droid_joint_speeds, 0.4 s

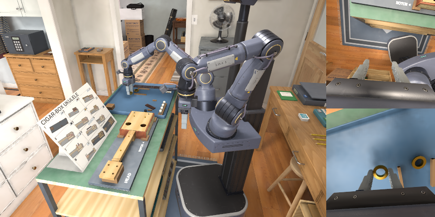R joints 10 48 -25 66 1 60 2, 539 -433 901, 0 0 -100, -49 -87 0, 38. L joints 35 -11 26 108 -16 79 -24, 300 328 1116, 0 0 -100, -30 -96 0, 58. Torso joints 521. Base. Camera 480 1031 1606, -11 -85 -51, -99 14 -2

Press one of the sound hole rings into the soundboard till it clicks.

[-0.59, -0.31, -0.15, 0.45, -0.06, 0.01, 0.37, 0.74, 0.00, 0.00, 0.00, 0.00, 0.00, 0.00, 0.01, 0.47, 0.001, 0.000, 0.000, 0.000]
